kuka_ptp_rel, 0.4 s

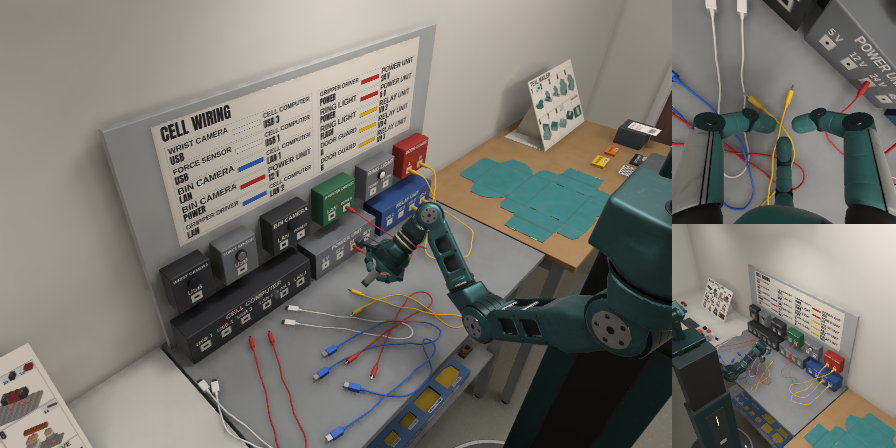R joints 105 39 90 52 -112 85, 47 -547 108, 7 -46 -89, -99 -15 0, 21, tips 0 -19 137, 16 9 136, -16 9 136. Torso joints 584. Base. Camera 761 16 976, -57 -55 -61, -70 71 1

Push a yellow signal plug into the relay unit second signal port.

PTP_REL {A1 0.54, A2 -6.57, A3 6.26, A4 -3.89, A5 20.21, A6 25.77}
GRIP(21.3)
